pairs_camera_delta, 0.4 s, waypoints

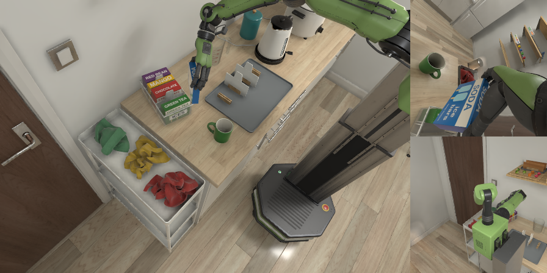R -40 -241 1032, -50 52 69, 20 85 -49, 96, tips 15 -20 118, 21 118 117, 4 117 119, -12 112 119. Base. Camera 1049, 10 -51 -85

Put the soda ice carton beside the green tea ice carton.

position x=-56 y=-9 z=-13 rotation rx=-2.7 ry=+13.6 rz=+23.0 thumb thumb_x=-1 thumb_y=+12 thumb_z=+4 index index_x=-1 index_y=-8 index_z=+3 middle middle_x=+1 middle_y=-5 middle_z=+1 | base forward=+0 left=+0 turn_left=+0.0
